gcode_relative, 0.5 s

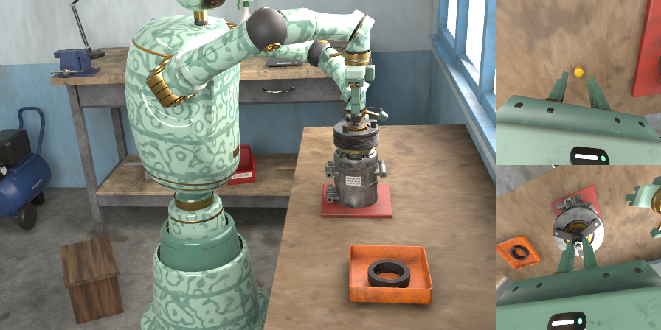R 521 -81 279, -2 -1 -100, 0 100 -1, 16. L 497 135 50, 0 0 -100, -30 -95 0, 38. Base. Camera 680 -1615 797, -27 88 -40, 96 26 -7

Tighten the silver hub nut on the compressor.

T1 G91 G1 X0.3 Y0.5 Z-0.2 A-0.6 B-1.0 C-55.4 S8.1
